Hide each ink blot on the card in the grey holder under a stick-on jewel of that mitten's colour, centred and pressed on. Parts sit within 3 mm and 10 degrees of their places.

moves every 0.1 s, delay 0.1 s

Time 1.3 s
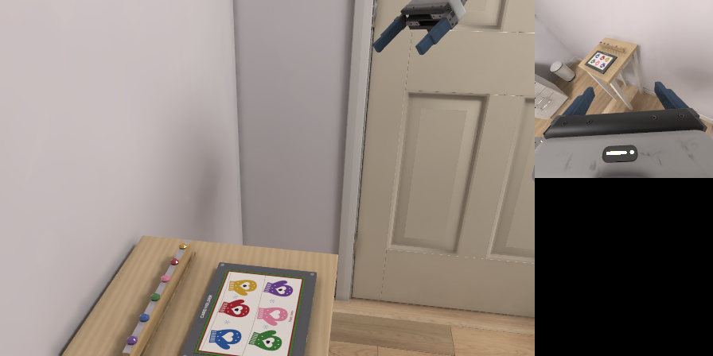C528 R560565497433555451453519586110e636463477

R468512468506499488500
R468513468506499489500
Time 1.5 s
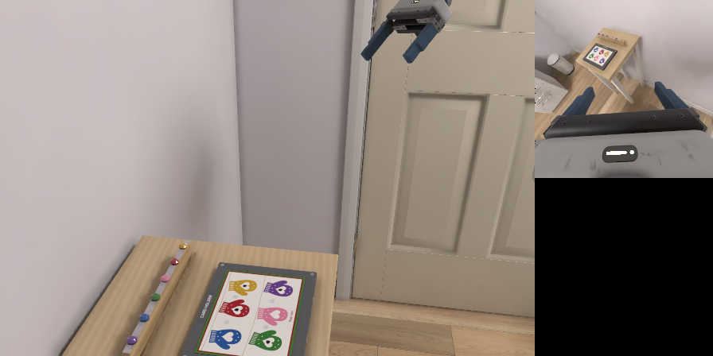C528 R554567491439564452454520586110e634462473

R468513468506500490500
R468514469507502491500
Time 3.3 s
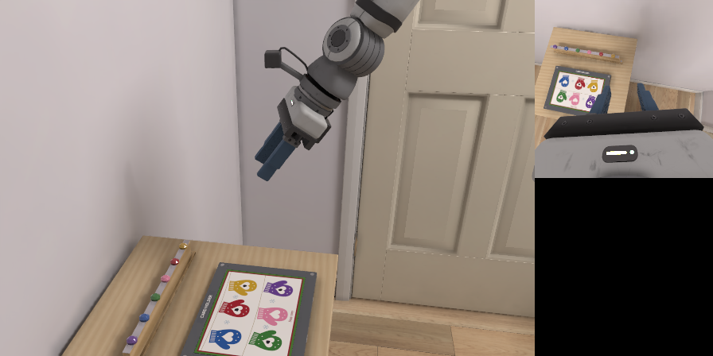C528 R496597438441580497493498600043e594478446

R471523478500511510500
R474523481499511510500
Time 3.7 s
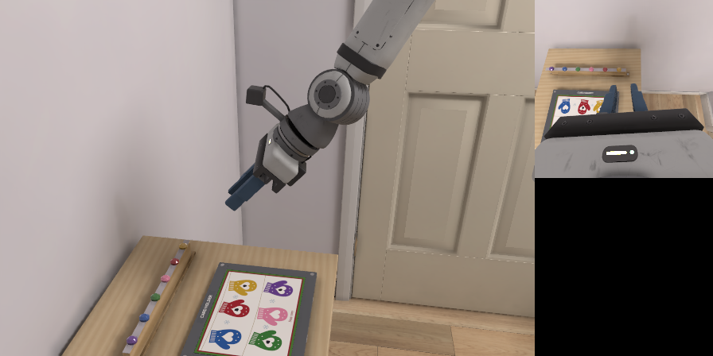C528 R485606429431572507509499600024e583488437

R486519495499505504500
R490515498
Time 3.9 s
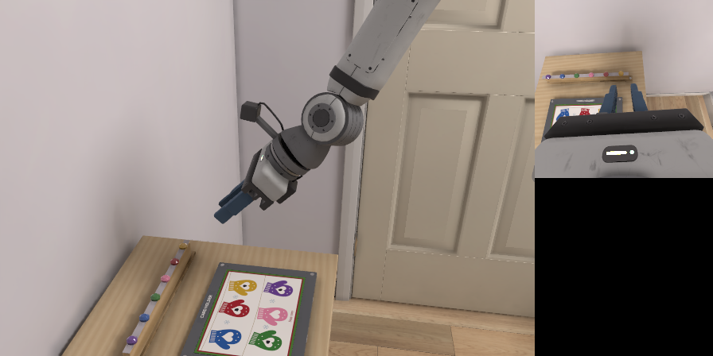C528 R481610427429570510514500599024e579494434

R494510499
R497505500
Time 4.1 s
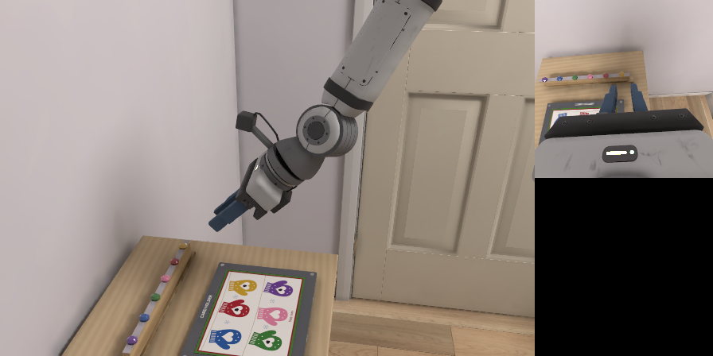C528 R480613427429569511515500599024e576497433

hold
hold
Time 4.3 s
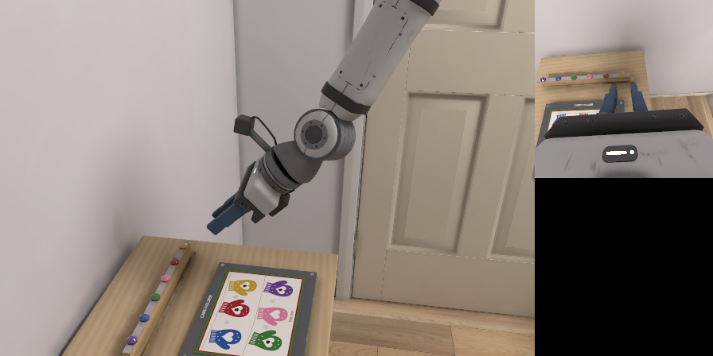C528 R479614427428569511515500599024e575498433

R500500500
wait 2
R499500500
R494501500
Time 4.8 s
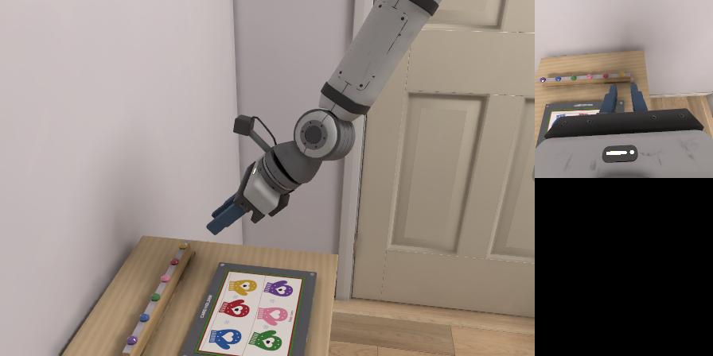C528 R479614427428569510515500599024e575498433

R487503501
R478506502
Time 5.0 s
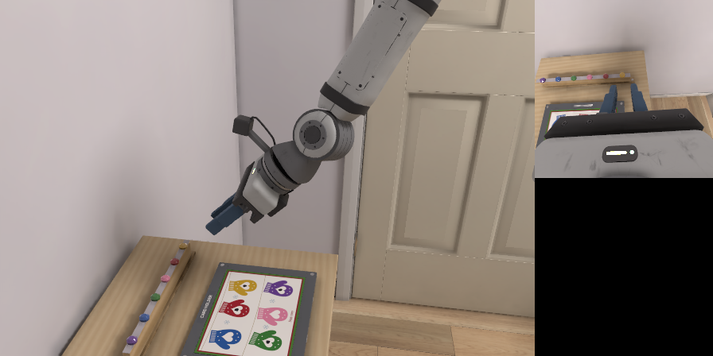C528 R478614427428569510515500599024e575499433

R472509502500499501500
R472512502
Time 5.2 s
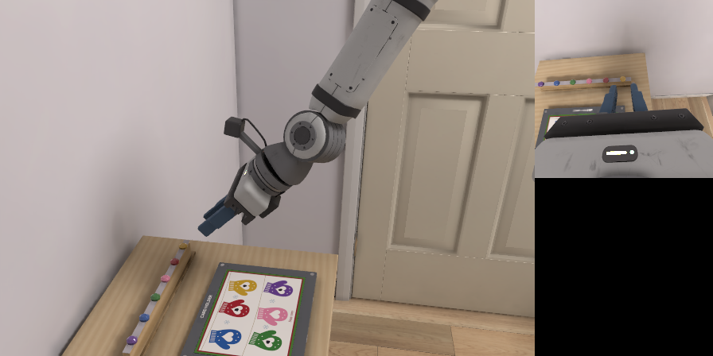C528 R474615428429569511515500599024e573501433

R476514501
R484514501
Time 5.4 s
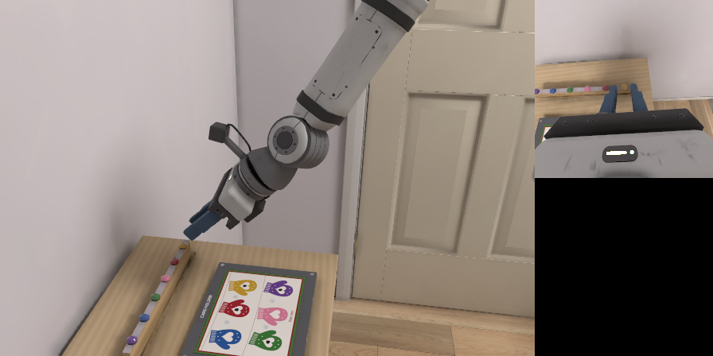C528 R468618428428569510514500599024e570506434

R492514500
R497511500
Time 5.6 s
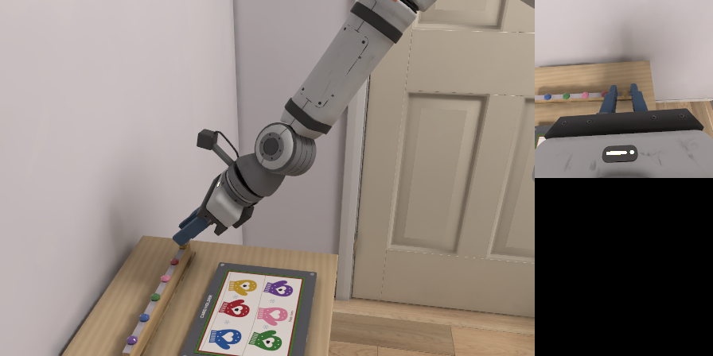C528 R465621428428569510514500599024e567510434

R499509500
hold
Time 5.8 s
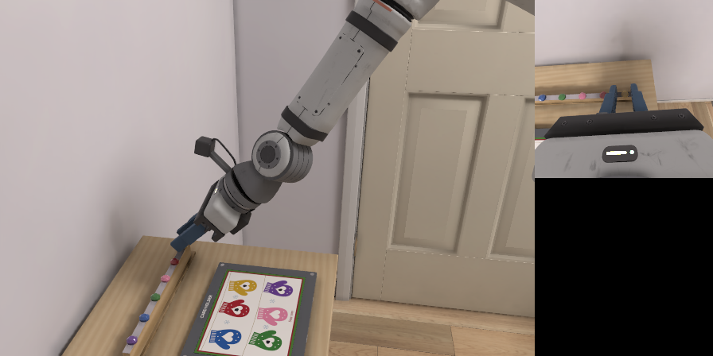C528 R464623428428569510514500599024e566512434

R500502500
hold
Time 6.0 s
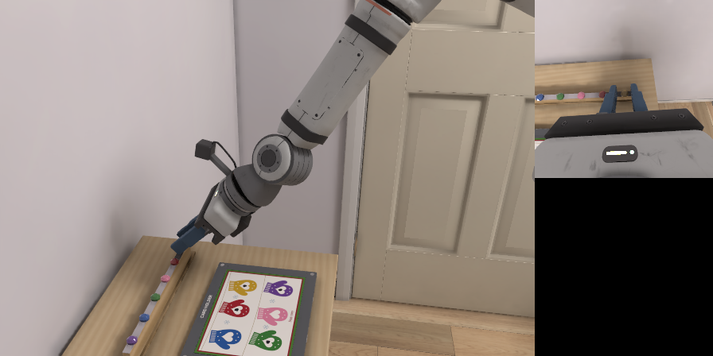C528 R464624428428568510514500599024e566513434

hold
R500501500
R500500501500500499476
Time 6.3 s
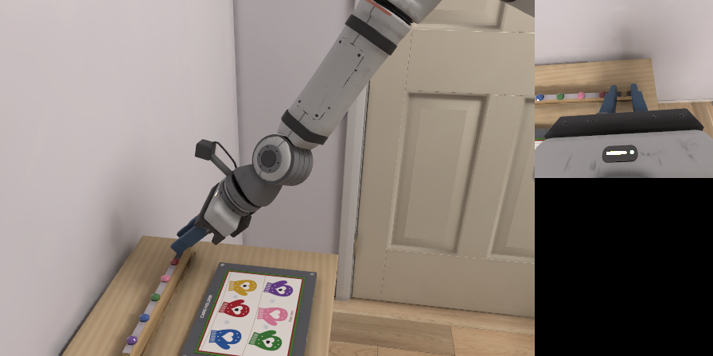C528 R464624428428568510514500599024e566513434

R500499501
R500499501500500500500
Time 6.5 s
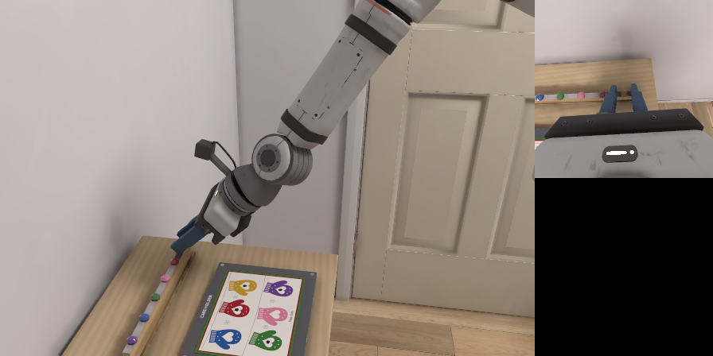C528 R464624428428569510514500599024e566513434

hold
hold
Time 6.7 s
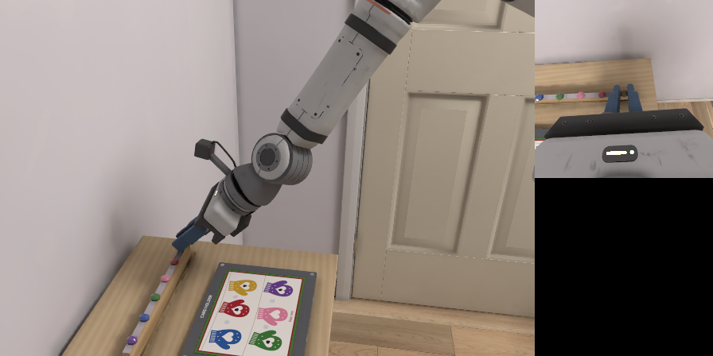C528 R464624428428569510514500599013e566513434

hold
hold
R502495498
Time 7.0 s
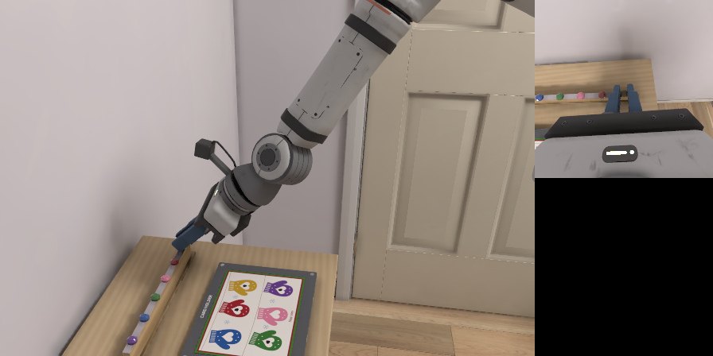C528 R464624429428569510514500599012e566513434

R505490496
R514487491
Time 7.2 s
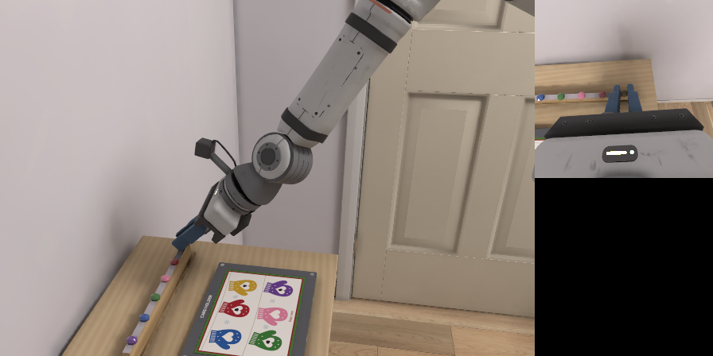C528 R464623428428569510514500599012e566512434

R523490485
R531494478
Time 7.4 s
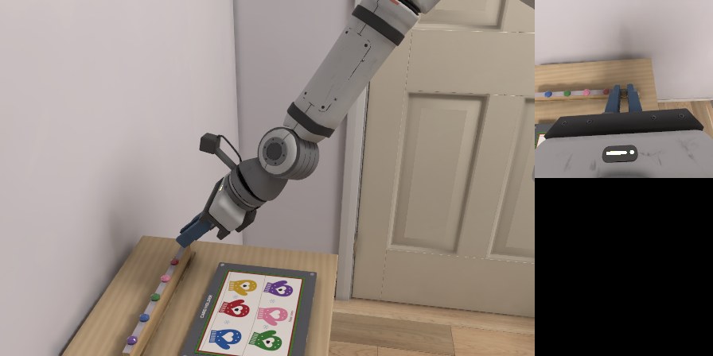C528 R466621427428569510514500599012e568510433

R535500475
R534504477
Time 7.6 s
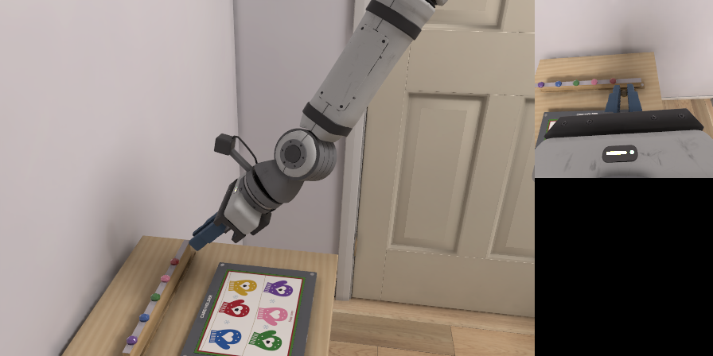C528 R474619421428568510514500599012e570506430

R529506480
R523508484
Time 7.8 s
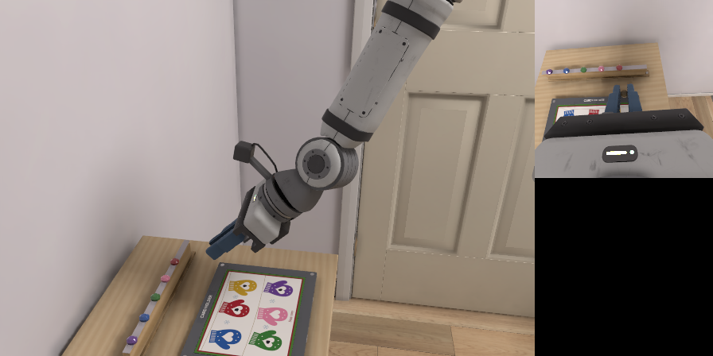C528 R480620417428568510514500599012e573504427

R518509487
R510509493
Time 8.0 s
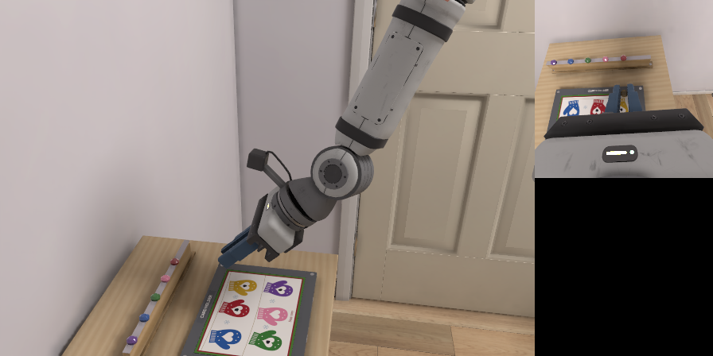C528 R485622414428568510514500599012e574503424

R504507497
R501505500
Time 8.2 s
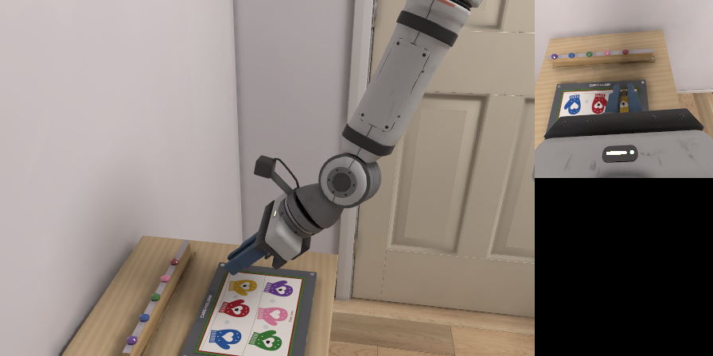C528 R486624412428569510514500599012e574503423

R500502501
hold
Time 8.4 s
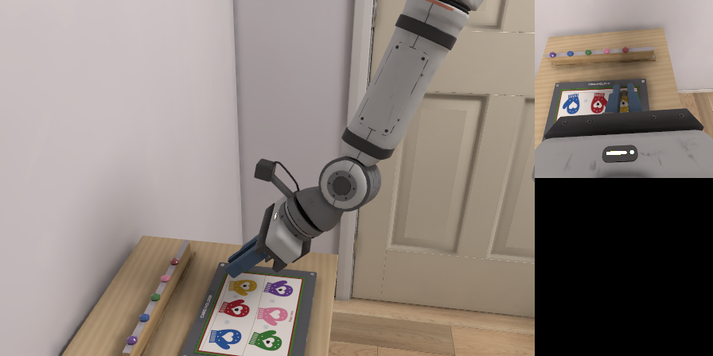C528 R486625412428569510514500599012e574504422

hold
R500500500
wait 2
R505503498
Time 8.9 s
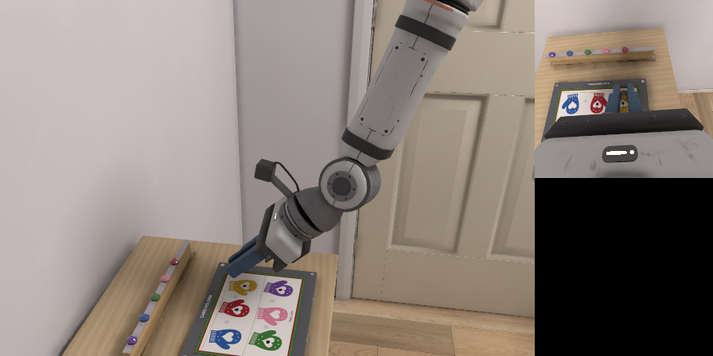C528 R486625412428569510514500599012e574504422

R509506496
R509509495
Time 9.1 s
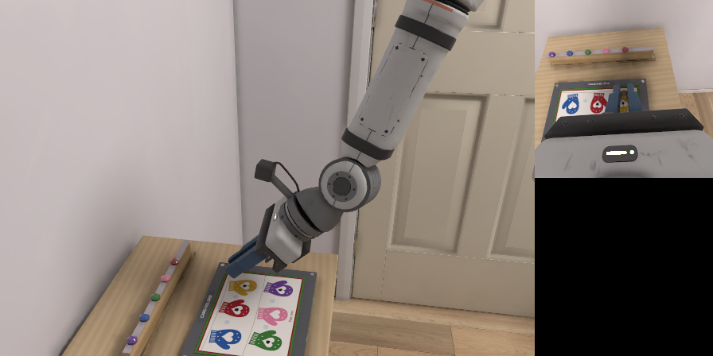C528 R486625412428569510514500599012e574505422

R505510496
R503510498
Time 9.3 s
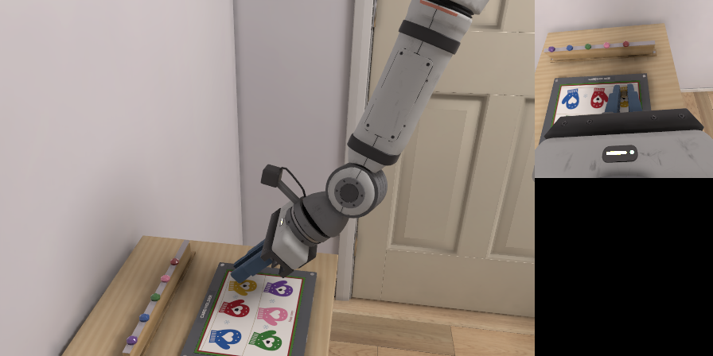C528 R489627411428569510514500599012e574505421

R501507499
R501504500
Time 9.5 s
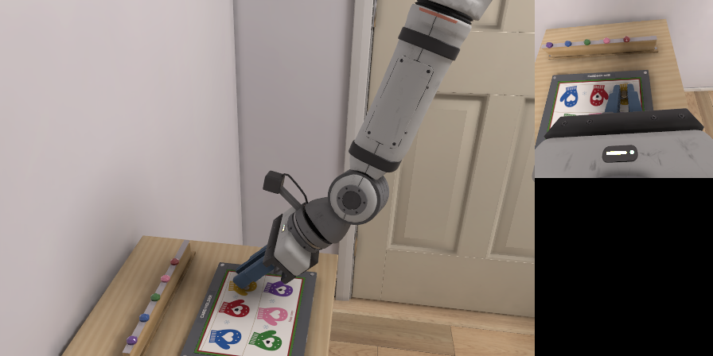C528 R489629411428569510514500599012e573507420

R500503500
hold
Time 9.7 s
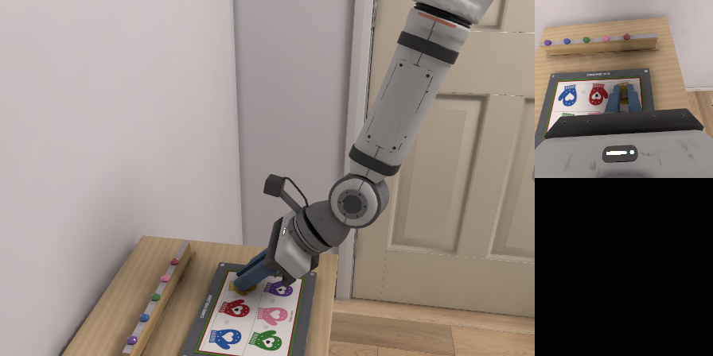C528 R489630411428569510514500599012e573507420

hold
R500503500
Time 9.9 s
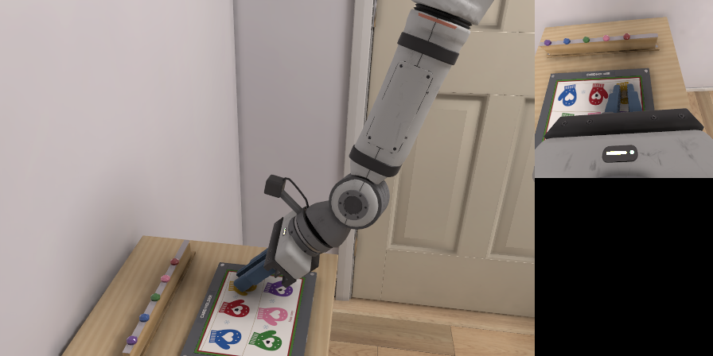C528 R489630411428568510514500599012e573508420

R500504500
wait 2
R500503500
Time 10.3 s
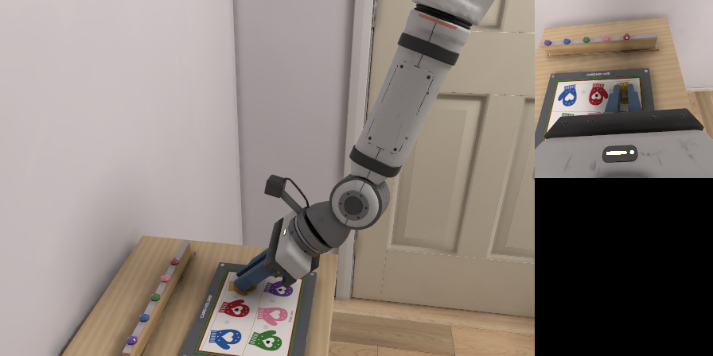C528 R489630411427568510514500599012e573508420

R500501500500500499512
hold
hold
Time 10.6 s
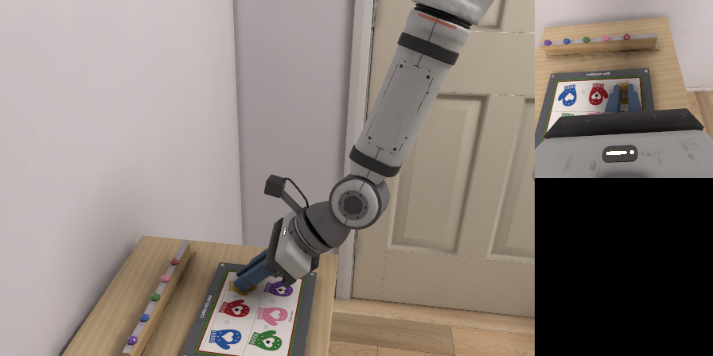C528 R489630411428568510514500599012e573508420

hold
R500500501
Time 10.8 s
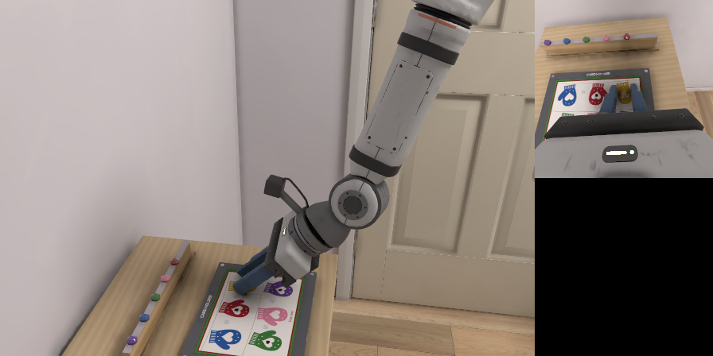C528 R489630411428568510514500599024e573507420

R498493501
R493485502
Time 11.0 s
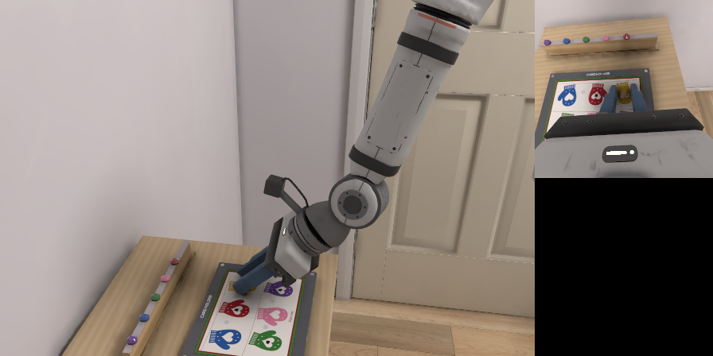C528 R489630411428569510514500599024e573507420

R481476504
R469474508
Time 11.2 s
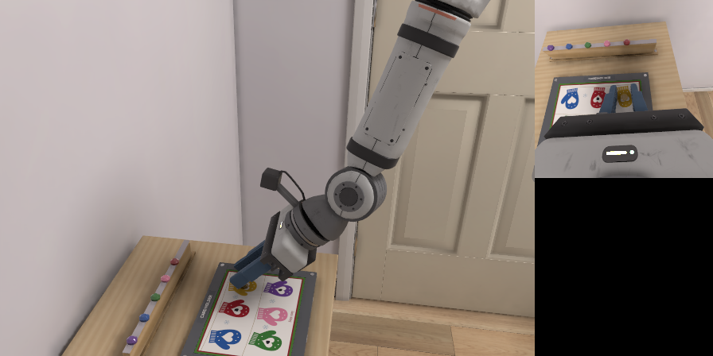C528 R488626411428569510514500599024e574506421

R458478511
R453485513
